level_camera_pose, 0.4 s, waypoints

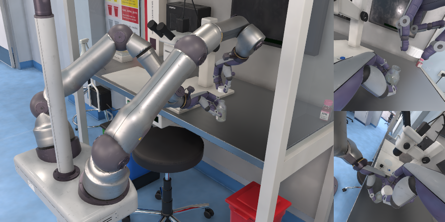R 222 513 1282, -1 100 -1, -45 0 90, 24, tips 17 30 137, 24 71 138, 6 69 138, -11 28 71. L 225 628 1307, 83 53 -20, -32 15 -93, 35, tips 16 -26 137, 25 -77 138, 5 -77 138, -14 -71 134. Camera 1528, 0 44 90, 100 -1 0
R556628571499600499455500590024t500500500i500500500m500500500r500500500 L556657577583553480468515407035t500500500i500500500m500500500r500500500

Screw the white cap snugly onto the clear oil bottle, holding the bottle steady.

R547637577499600499441500581009t502529490i499483495m500486494 L544662580582552476463514408020t504473492i498519495m500510497
